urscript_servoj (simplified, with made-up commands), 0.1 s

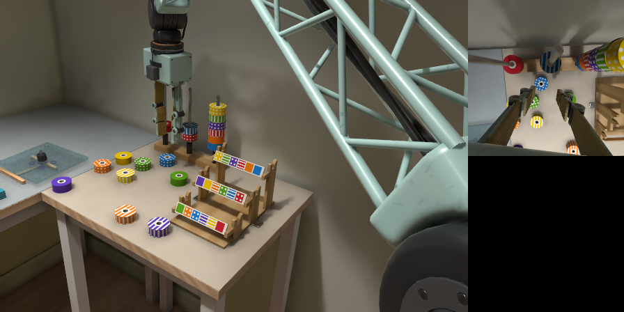R joints 34 60 66 -1 54 66, 853 -563 120, 0 -1 -100, -99 16 -1, 60. Torso joints 182. Base. Camera 100 252 596, 48 -76 -44, -83 -56 7
servoj([0.5973, 1.0486, 1.1446, -0.0102, 0.9391, 1.1451])
rq_move(168)
set_torso([0.182])
set_base([0.000, 0.000, 0.0000])

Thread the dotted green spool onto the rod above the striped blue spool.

servoj([0.5620, 1.0770, 1.1105, 0.0003, 0.9542, 1.3315])
set_base([0.000, 0.000, -0.0003])
